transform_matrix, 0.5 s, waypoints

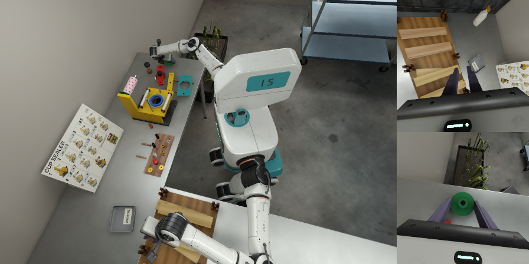R 351 -795 18, -23 -50 -84, -91 42 0, 68. L 484 379 307, 51 0 -86, 75 -50 44, 25. Base. Camera 231 449 1209, 1 -46 -89, -98 16 -9
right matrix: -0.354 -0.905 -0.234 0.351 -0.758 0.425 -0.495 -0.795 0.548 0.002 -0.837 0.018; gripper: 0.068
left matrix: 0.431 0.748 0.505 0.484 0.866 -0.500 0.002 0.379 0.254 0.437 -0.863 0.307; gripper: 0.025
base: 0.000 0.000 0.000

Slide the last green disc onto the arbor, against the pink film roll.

right matrix: -0.373 -0.920 -0.118 0.370 -0.838 0.388 -0.384 -0.771 0.399 -0.045 -0.916 0.064; gripper: 0.058
left matrix: 0.424 0.753 0.502 0.484 0.869 -0.495 0.007 0.379 0.254 0.434 -0.865 0.307
